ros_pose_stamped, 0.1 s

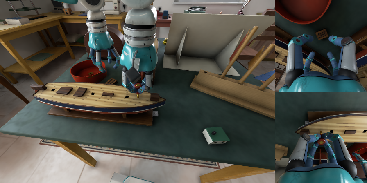R 371 61 124, 3 2 -100, 64 77 3, 9, tips 0 -11 122, 11 0 123, 0 12 123, -11 0 123. L 503 222 103, 1 0 -100, 100 6 1, 58, tips 0 35 123, 36 0 123, 0 -36 123, -36 0 123. Base. Head 12 44. Camera 157 17 319, 70 15 -70, 21 -98 0
right_pose: {position: {x: 0.3713, y: 0.0609, z: 0.1237}, orientation: {x: 0.341, y: 0.940, z: 0.014, w: 0.009}}
right_gripper: {position: 0.0089}
right_thumb: {thumb_x: 0.0000, thumb_y: -0.0105, thumb_z: 0.1224}
right_index: {index_x: 0.0112, index_y: 0.0000, index_z: 0.1226}
right_middle: {middle_x: 0.0000, middle_y: 0.0118, middle_z: 0.1227}
right_ring: {ring_x: -0.0112, ring_y: 0.0000, ring_z: 0.1226}
left_pose: {position: {x: 0.5028, y: 0.2221, z: 0.1032}, orientation: {x: 0.685, y: 0.729, z: 0.002, w: 0.002}}
left_gripper: {position: 0.0576}
left_thumb: {thumb_x: 0.0000, thumb_y: 0.0354, thumb_z: 0.1229}
left_index: {index_x: 0.0355, index_y: 0.0000, index_z: 0.1232}
left_middle: {middle_x: 0.0000, middle_y: -0.0356, middle_z: 0.1233}
left_ring: {ring_x: -0.0357, ring_y: 0.0000, ring_z: 0.1228}
base: {forward: 0.0000, left: 0.0000, turn_left: 0.000}
head: {pan: 0.210, tilt: 0.768}

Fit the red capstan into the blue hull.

right_pose: {position: {x: 0.3713, y: 0.0608, z: 0.1184}, orientation: {x: 0.341, y: 0.940, z: 0.016, w: 0.010}}
right_gripper: {position: 0.0000}
right_thumb: {thumb_x: 0.0000, thumb_y: 0.0044, thumb_z: 0.1134}
right_index: {index_x: -0.0098, index_y: -0.0020, index_z: 0.1095}
right_middle: {middle_x: 0.0000, middle_y: -0.0102, middle_z: 0.1087}
right_ring: {ring_x: 0.0108, ring_y: -0.0020, ring_z: 0.1086}
left_pose: {position: {x: 0.5027, y: 0.2221, z: 0.1033}, orientation: {x: 0.685, y: 0.729, z: 0.002, w: 0.002}}
left_thumb: {thumb_x: 0.0000, thumb_y: 0.0360, thumb_z: 0.1228}
left_index: {index_x: 0.0353, index_y: 0.0000, index_z: 0.1232}
left_middle: {middle_x: 0.0000, middle_y: -0.0359, middle_z: 0.1233}
left_ring: {ring_x: -0.0355, ring_y: 0.0000, ring_z: 0.1228}
base: {forward: -0.0001, left: 0.0000, turn_left: 0.000}
